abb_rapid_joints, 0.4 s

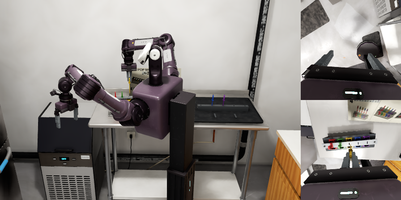R joints -30 136 21 86 -73 42 -11, 496 -366 269, -1 0 -100, -82 -58 0, 6. L joints -16 138 32 113 -80 40 133, 420 358 288, 2 6 -100, -7 -100 -7, 110. Torso joints 809. Base. Camera -642 1363 1067, 44 -79 -42, -87 -49 0
T_ROB_R: MoveAbsJ [-30.1,136.4,21.1,86.4,-73.1,42.3,-11.4], vmax, fine, tool0;
T_ROB_R: g_MoveTo 6.3;
T_ROB_L: MoveAbsJ [-15.9,138.3,31.6,113.2,-79.5,39.6,132.9], vmax, fine, tool0;
T_ROB_L: g_MoveTo 110.0;
Set_torso [808.7];
Set_base [0.0,0.0,0.0];

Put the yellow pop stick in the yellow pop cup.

T_ROB_R: MoveAbsJ [-30.4,136.9,21.1,85.9,-73.0,42.4,-11.4], vmax, fine, tool0;
T_ROB_R: g_MoveTo 0.0;
T_ROB_L: MoveAbsJ [-16.7,138.6,31.7,112.5,-79.1,40.0,132.7], vmax, fine, tool0;
Set_base [-0.1,0.8,0.0];
